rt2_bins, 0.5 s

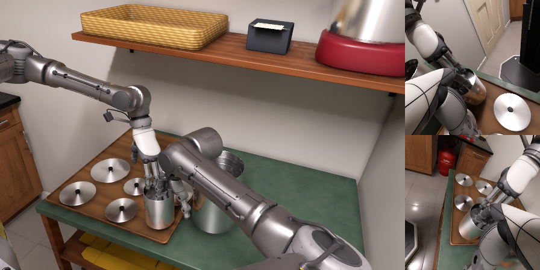R 488 118 150, -9 -20 -98, 3 98 -20, 95, tips 10 -4 134, 25 110 135, 7 106 135, -11 109 131. L 495 295 150, -8 20 -98, 4 98 20, 95, tips 10 4 134, 25 -109 134, 6 -106 135, -11 -108 131. Base. Camera 153 -344 733, 58 62 -52, 75 -66 5

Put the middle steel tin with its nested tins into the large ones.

0 128 128 201 128 128 127 60 128 128 128 128 126 128 127 128 129 127 126 128 128 128 201 128 128 128 59 128 128 128 127 130 129 128 128 128 127 130 128 128 128 128
